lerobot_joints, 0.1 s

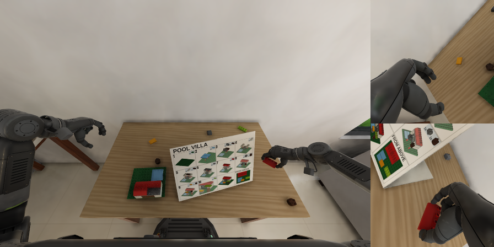R joints 20 72 -46 74 121 -47 -79, 383 -473 78, 0 0 -100, 63 77 0, 40, tips 15 8 125, 16 81 126, 6 45 63, -10 43 56, -22 42 51. L joints 8 46 21 126 59 -98 2, 372 369 313, 1 0 -100, -97 26 -1, 50, tips 15 -14 125, 24 -79 125, 6 -79 125, -10 -40 66, -22 -39 59. Torso joints 378. Base. Head 0 47. Camera 71 -1 730, 68 0 -73, 0 -100 0
{"right_j1.pos": 20.3, "right_j2.pos": 72.0, "right_j3.pos": -45.7, "right_j4.pos": 74.3, "right_j5.pos": 120.8, "right_j6.pos": -46.8, "right_j7.pos": -78.8, "right_grip.pos": 42, "right_thumb_x.pos": 14.9, "right_thumb_y.pos": 7.8, "right_thumb_z.pos": 124.5, "right_index_x.pos": 15.6, "right_index_y.pos": 80.6, "right_index_z.pos": 125.6, "right_middle_x.pos": 6.4, "right_middle_y.pos": 44.7, "right_middle_z.pos": 63.1, "right_ring_x.pos": -10.5, "right_ring_y.pos": 42.5, "right_ring_z.pos": 56.0, "right_little_x.pos": -22.0, "right_little_y.pos": 41.7, "right_little_z.pos": 50.8, "left_j1.pos": 7.6, "left_j2.pos": 45.7, "left_j3.pos": 20.8, "left_j4.pos": 125.6, "left_j5.pos": 59.2, "left_j6.pos": -97.6, "left_j7.pos": 2.1, "left_grip.pos": 52, "left_thumb_x.pos": 15.2, "left_thumb_y.pos": -14.5, "left_thumb_z.pos": 124.7, "left_index_x.pos": 23.9, "left_index_y.pos": -79.2, "left_index_z.pos": 125.1, "left_middle_x.pos": 6.3, "left_middle_y.pos": -79.1, "left_middle_z.pos": 125.4, "left_ring_x.pos": -9.5, "left_ring_y.pos": -40.5, "left_ring_z.pos": 66.3, "left_little_x.pos": -21.7, "left_little_y.pos": -39.5, "left_little_z.pos": 59.4, "t1.pos": 377.8, "forward.pos": 0.0, "left.pos": 0.0, "turn_left.pos": 0.0, "pan.pos": 0.0, "tilt.pos": 47.0}

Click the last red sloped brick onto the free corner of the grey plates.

{"right_j1.pos": 20.5, "right_j2.pos": 74.1, "right_j3.pos": -45.3, "right_j4.pos": 76.7, "right_j5.pos": 120.8, "right_j6.pos": -47.1, "right_j7.pos": -77.0, "right_grip.pos": 26, "right_thumb_x.pos": 16.1, "right_thumb_y.pos": 27.3, "right_thumb_z.pos": 122.8, "right_index_x.pos": 17.1, "right_index_y.pos": 61.8, "right_index_z.pos": 122.6, "right_middle_x.pos": 6.4, "right_middle_y.pos": 44.7, "right_middle_z.pos": 63.1, "right_ring_x.pos": -10.7, "right_ring_y.pos": 42.8, "right_ring_z.pos": 55.8, "right_little_x.pos": -21.6, "right_little_y.pos": 41.7, "right_little_z.pos": 50.7, "left_j1.pos": 7.6, "left_j2.pos": 45.7, "left_j3.pos": 20.8, "left_j4.pos": 125.6, "left_j5.pos": 59.2, "left_j6.pos": -97.6, "left_j7.pos": 2.1, "left_grip.pos": 52, "left_thumb_x.pos": 15.2, "left_thumb_y.pos": -14.3, "left_thumb_z.pos": 124.7, "left_index_x.pos": 23.9, "left_index_y.pos": -79.2, "left_index_z.pos": 125.0, "left_middle_x.pos": 6.3, "left_middle_y.pos": -79.2, "left_middle_z.pos": 125.3, "left_ring_x.pos": -9.5, "left_ring_y.pos": -40.5, "left_ring_z.pos": 66.4, "left_little_x.pos": -21.4, "left_little_y.pos": -39.6, "left_little_z.pos": 58.6, "t1.pos": 377.9, "forward.pos": 0.0, "left.pos": -0.1, "turn_left.pos": 0.0, "pan.pos": 0.0, "tilt.pos": 47.0}
